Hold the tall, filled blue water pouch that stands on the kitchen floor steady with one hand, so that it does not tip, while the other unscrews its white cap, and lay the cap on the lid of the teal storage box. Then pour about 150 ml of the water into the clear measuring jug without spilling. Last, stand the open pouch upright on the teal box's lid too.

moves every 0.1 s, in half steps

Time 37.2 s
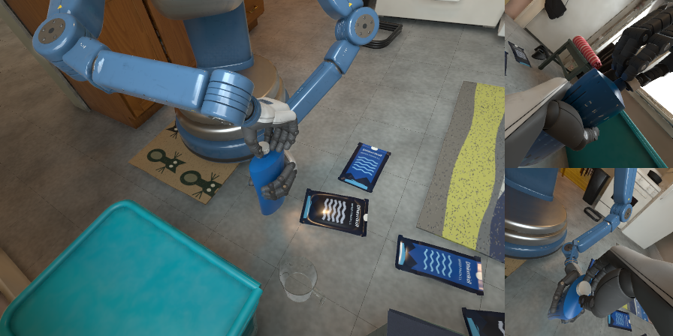C551 R489635379496600498557504582025t520540676i530592679m505581678r483580673l460583655e384564405 L482670369434500425425503566029t521460676i529409677m506409677r482409672l461404654e572617490

hold
R500496500t503527492i499480494 Lt503467489i500518495m500506498
R500484500
R498466501
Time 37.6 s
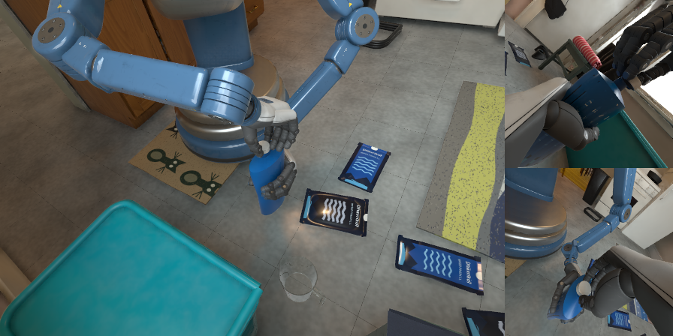C551 R489633379496600498557504582024t520540676i530592679m505581678r483580673l460583655e384564405 L482670369434500425425502566029t522460676i530409677m506409677r482409672l461405654e572617490

R498442501
R495424498500502500500e493466490
R476432484500512500500e471464489
R452452466500526500500t504531490i499478492
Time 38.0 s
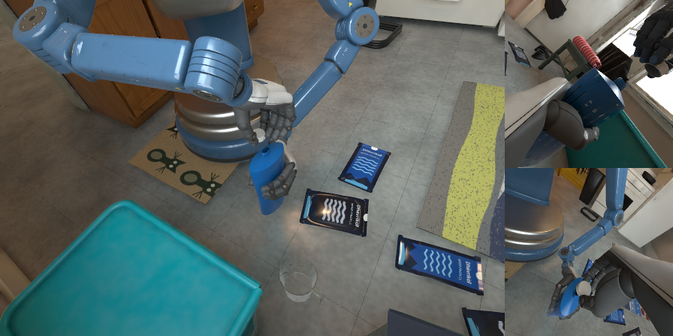C551 R486620376495600498562505578024t520540676i530592679m505581678r483580673l460583655e380557403 L482670370434500425425503566029t522460676i530409677m506409677r482409672l461405654e572617490

R433484453502534499500t504534488i499476492m501491496
R427504449501536497500t505538486i499474490m501490495
R427518449499536498500
R428518451499538498500
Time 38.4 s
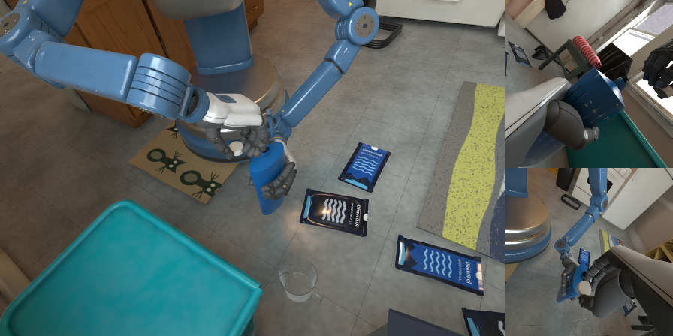C551 R471621365496600499581504559024t521541676i531592679m506581678r483580673l460583655e363558404 L482670369434500425425503566029t522460676i530409677m506409677r482409672l461405654e572617490

R430516450499538498500e433506512
R427516449499536498500
R430516450497536499500
R428516451497538499500
